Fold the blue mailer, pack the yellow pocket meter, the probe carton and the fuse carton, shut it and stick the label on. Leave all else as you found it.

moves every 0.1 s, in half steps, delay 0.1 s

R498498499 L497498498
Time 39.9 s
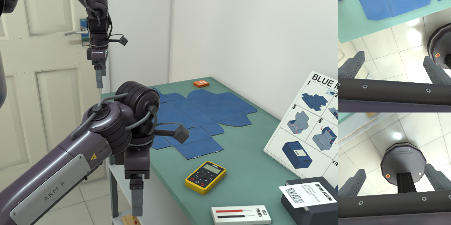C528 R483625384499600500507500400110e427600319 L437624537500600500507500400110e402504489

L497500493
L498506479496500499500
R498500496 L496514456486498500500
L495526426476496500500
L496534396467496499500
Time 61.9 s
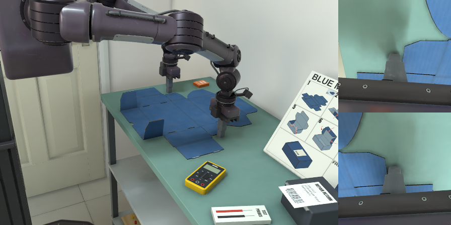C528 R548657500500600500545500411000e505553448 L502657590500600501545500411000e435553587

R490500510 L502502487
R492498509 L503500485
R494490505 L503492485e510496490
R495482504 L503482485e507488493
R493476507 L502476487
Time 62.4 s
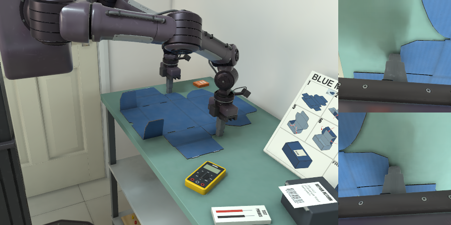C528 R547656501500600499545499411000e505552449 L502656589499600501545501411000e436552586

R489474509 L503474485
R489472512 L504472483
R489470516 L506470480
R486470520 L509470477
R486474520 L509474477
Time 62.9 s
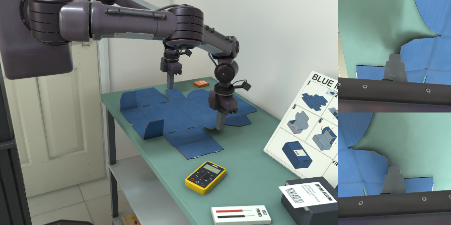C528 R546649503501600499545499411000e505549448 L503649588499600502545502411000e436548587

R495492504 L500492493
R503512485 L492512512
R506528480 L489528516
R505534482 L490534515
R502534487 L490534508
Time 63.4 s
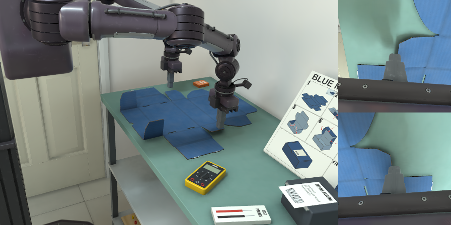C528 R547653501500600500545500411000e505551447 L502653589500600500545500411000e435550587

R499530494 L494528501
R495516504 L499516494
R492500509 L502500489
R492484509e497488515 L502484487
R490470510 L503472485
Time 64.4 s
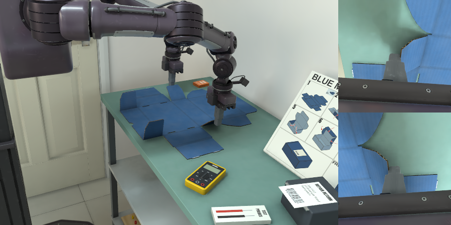C528 R543646508500600501545501411000e505547450 L506646582500600499546499411000e437547585

R473488547521500512500 L523486448478500490500
R473494550525500513500 L522494450475500487500
R473500547530500513500 L521500449471500485500
R473510542528500512500 L517510454473500486500
R476518539522500510500 L517518458477500487500
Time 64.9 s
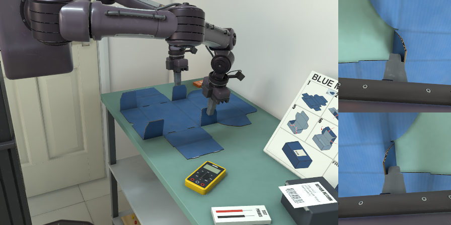C528 R537645520489597522544525414000e506551445 L512645570511597478544476414000e434551588

R479526534514500507500 L516528462487500491500
R482532529 L514532469495500497500
R487536523502500501500 L509534477498500499500
R492528512 L503528488
R500492490498500499500 L494492505502500501500
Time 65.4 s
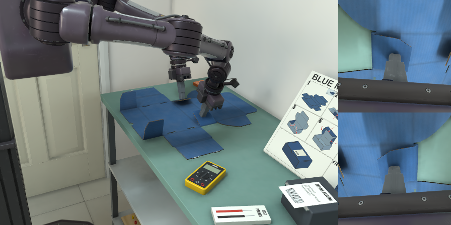C528 R533654529484594530543534416000e504558450 L516654562516594470543466416000e436558585

R510456471495500497500 L483456525508500503500e498468511
R520448453486500493500 L473448542514500507500e499454509
R524460441476500489500 L467460552521500512500
R528478434473500486500e501466513 L465478561527500514500
R529488433473500486500e500472514 L463490564527500514500
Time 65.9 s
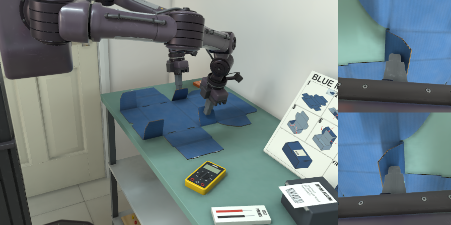C528 R539644516492599515545517412000e506549447 L510644574508599485545483412000e434548588

R516474434484500491500e504472483 L458474554516500509500
R505456440e508470457 L454454539
R496464463498500499500e503482475 L468464519e478484521
Le499506502
R498498499
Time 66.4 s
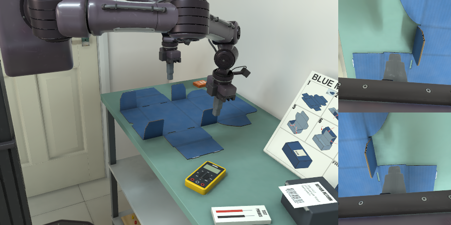C528 R541638504497600508545508411000e507543439 L501638583504600492545491411000e429542593

hold
hold
hold
R495496497 L494496498
R496496495 L494496498
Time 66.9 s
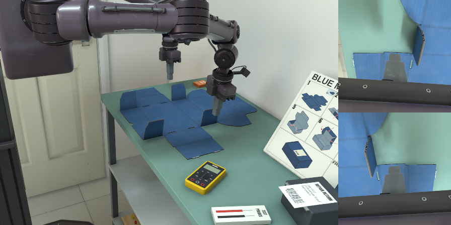C528 R542638504496600508545508411000e507543439 L502638583504600492545491411000e429542593

hold
hold
hold
hold
R481494468500500500540 L462492506500500500540
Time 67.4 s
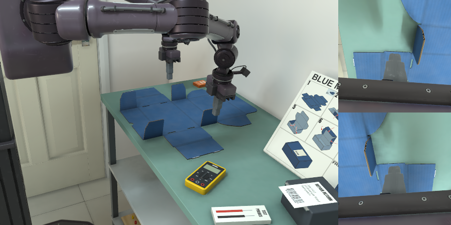C528 R542638504496600508545508411000e507543439 L502638583504600492545491411000e429542593

R468488434500500500540 L428488513500500500540
R462486421500500500540 L414488516501500498540
R462494421502500501540 L414494516500500500540
R467506424502500501534 L419504519500500500540
R472520428 L426518522500500500530
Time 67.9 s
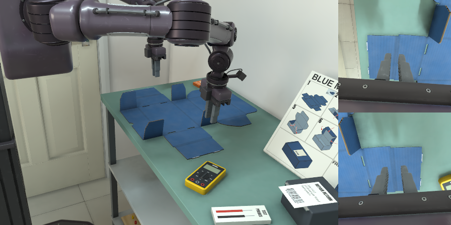C528 R533636484496600508545509411045e504542416 L480636588505600492545491411035e408541605

R478540441e487508462 L440542517
R482554459e494516481 L456556511e481516506
R490536479 L477538506
hold
R499500497
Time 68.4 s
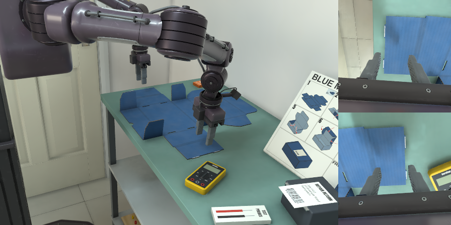C528 R530646475496600508545509411050e502544408 L471646591504600492545491411050e401544607

hold
hold
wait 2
R499498502 L500500500
hold
hold
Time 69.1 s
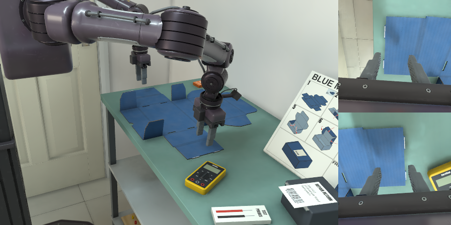C528 R530646475496600508545509411050e502544409 L471646591504600492545491411050e402544607

L497498501
hold
R498510499 L498508499
R498528499 L497526498
R497540498 L497540498
R498540499 L497542498
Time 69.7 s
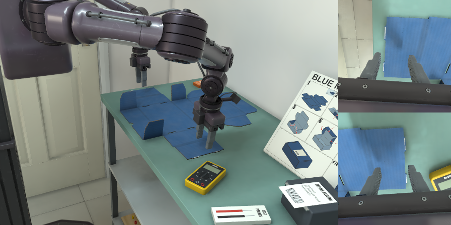C528 R530651475496600508545509411050e503547410 L471651591504600492545491411050e403546607

R498534499 L497534498502500501500
R498522499 L497522498
R497510501 L499510494500500500500
R494504505 L501502491
R492502509 L503500488
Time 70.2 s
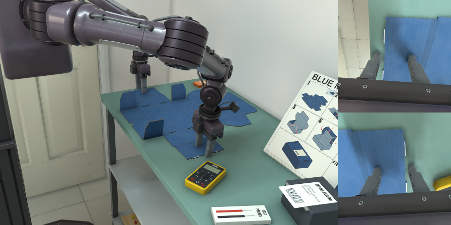C528 R530657475497600508545508411051e503550412 L471657590504600493546492411051e405549606

R489500512 L505500486
R490496510 L504496491
R493486507 L502486494
R494476508 L501476491
R494472508 L502472489
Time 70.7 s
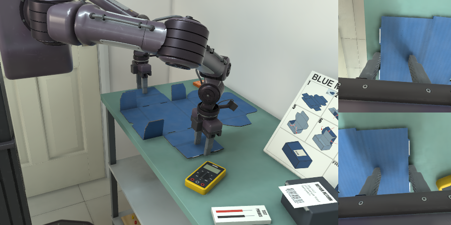C528 R529654476496600507545508411052e503549412 L471654589503600493546493411052e405548606

R492470512e504486508 L505468486
R489464516e504482508 L508464481
R487462523 L511462476e511484498
R485462526 L512462472e513482499
R483466532 L515466467
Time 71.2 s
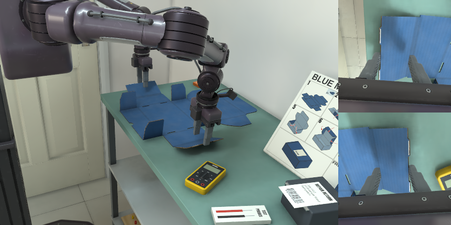C528 R527644480497600507545507411052e504544412 L473644585503600494546493411052e406544606

R481472535 L518472464
R489484519 L509484480495502497500
R503500488508498503500 L492500512492502494500
R515520467511500505500 L482520534489500495500
R516536462511500505500 L478536536489500495500
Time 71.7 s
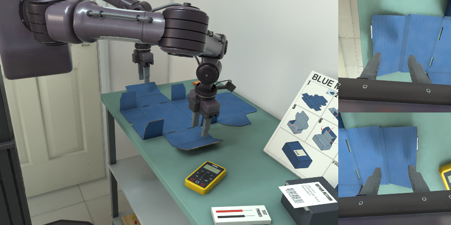C528 R528645479494599511545513412050e503544410 L473644587505599488545487412050e403544607

R510548471509500504500 L482548526492500494500
R504552483506500502500 L489552512495500497500
R499540497503500502500 L498540499497500498500
R496518509502500501500 L505518489
R493496514 L505496486e517496497
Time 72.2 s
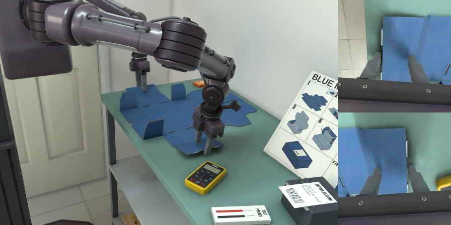C528 R529654477492598515545517412050e502550409 L472654588508599485545483412050e401549607

R489480512497500498500e504490512 L503480488503500502500
R486470517e508484517 L506470480
R485468526 L512468472
R480474537 L517476461
R475488543 L522488454
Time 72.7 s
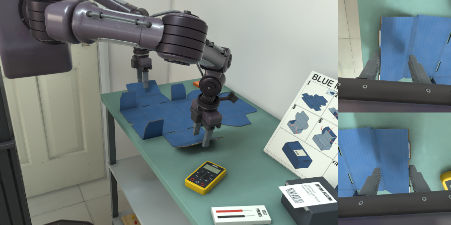C528 R526648481493599513545515412051e503547411 L474648584506599487545485412051e404546606

R477492545 L522490454
R476488542500500500500 L522488454500500500500
R477476537 L518478456
R480464532503500499500 L514464461498500499500
R480456532506500502500 L515458464495500497500
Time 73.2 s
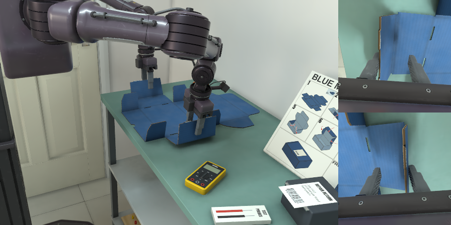C528 R521642493493599514545515412051e505546417 L480641572506599486545485412051e410545604

R479456534506500502500e505480513 L515458464493500495500
R478460539508500503500 L517460461492500494500
R478462543513500506500 L519464458489500495500
R475470543514498507500 L520470453487502494500
R474478545516500509500 L522476450484502491500e508498496
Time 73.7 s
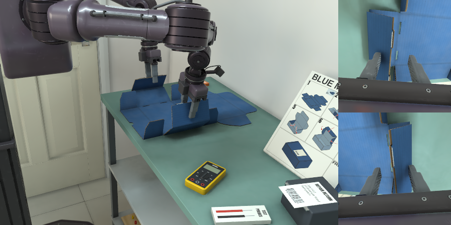C528 R515632504489597523544526414051e505543418 L486632561512597477544474414051e411543604

R473484550516500509500 L523484448482500490500
R472492551516500509500 L523492448484500491500
R473498550516500509500 L524498451483500493500
R475504543516500509500 L521502456483500493500
R489500516508500503500 L508498481493500495500
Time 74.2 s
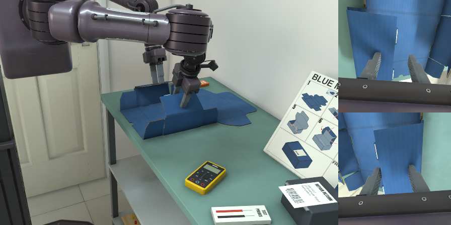C528 R508630517481591536542541419050e505547421 L492630549518591463541459419050e413546603

R512490472493500495500e501480496 L485488526508500503500
R528480442484500491500e498470489 L469478556519500508500
R532478432478500490500e500472490 L465478566522500510500e492466504
R530482431478500490500e499474494 L465484566521500512500e494468501
R532488432481500489500e497478493 L464488567519500511500e492476502
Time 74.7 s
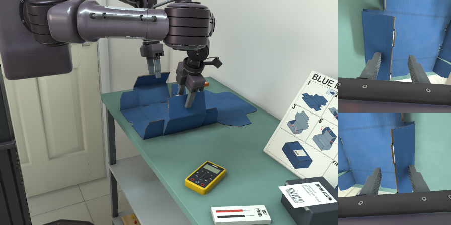C528 R516626501490597521544523413050e505540417 L484626564510597479544477413050e410540604

R529484440482500490500 L466482559518500510500
R523468453487500494500 L474466545514500507500
R512466469492500497500e496470502 L484466528509500504500
R502482487e499478509 L493482510
R499494497498500499500e502494508
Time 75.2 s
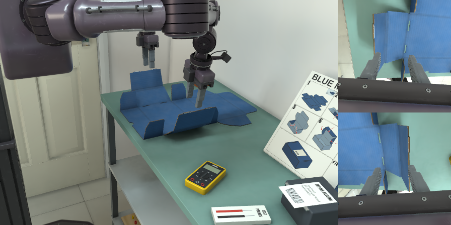C528 R521620492493599513545514412050e503534414 L480620573506599488545486412050e407535605

Re503502507
hold
hold
R477496537501488498540 L469498464501514498460
R459494574502476497540 L443498432502530497460
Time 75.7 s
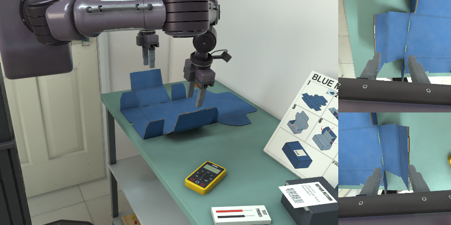C528 R518620498494599513551514415050e504534417 L476620567506599488538487408050e406535605

R453494582505460493540 L435502431503546492460
R458498575506448492540e506490565 L440508439503556492500e491496503
R462504569507442493540e504492566 L443514442503560492460
R467508562507442493540e501496562 L444520447503562492471
R468512561508442491528e499498558 L446526451505562493500
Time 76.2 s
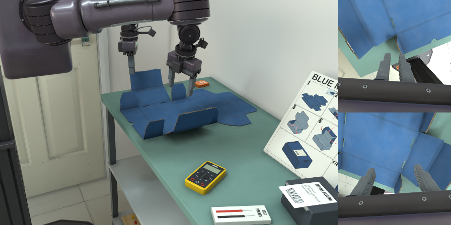C528 R507621518493599515587513452092e506532435 L460624551507599488483489402010e402535606

R468516561508442491500 L448530455505560493500
R469524556507442490500 L453534458503560492500
R469530552506442492500 L461540466503560492500
R472536548507442493500 L468544473503560492500
R476542546508442491500e490512554 L478548480505560493500e518516495
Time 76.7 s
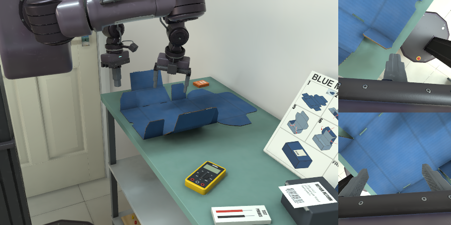C528 R500628532492598517600508502101e504534450 L450634543507599488435495424000e404540606

R476552542508442491500e486514556 L487552487505562493500e522516496
R477562537507444493500e495510533 L497552493505558493500e519520494
R479576534506458495500e487538551 L499532497503534495500e512514496
R484580530503474495500 Le504506501
R489552516 L498500499
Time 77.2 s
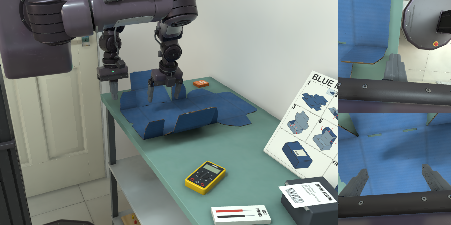C528 R494649544490598518589500546101e500542465 L448645541506599488411500455000e408544605

R494516501501498498500
L499496497500500500500
L501498496
hold
hold
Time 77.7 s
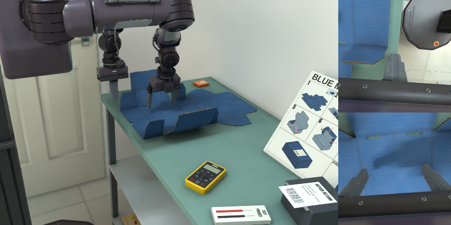C528 R494650544491598519589500546101e500543465 L448645541506599488411500455000e408544605

hold
R499498497
hold
hold
R501518496 L501514496
R501536496 L503528495
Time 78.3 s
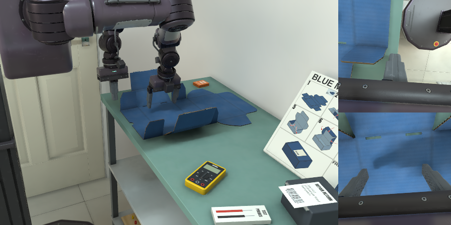C528 R494652544491598519589500545101e500544466 L449647541506599488411500454000e408545605

R498534496 L505524496
R499520497 L506510499498500499500
R499514497500500500500 L504504501
R498512496 L506502502
R498514496 L509496504
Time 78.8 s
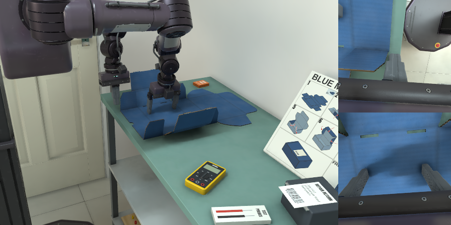C528 R494656544491598519589500546100e499548467 L450650541507599487411500454000e409547605

L514488505
L514480505
L514476505e506480499
L520472509
L525468513
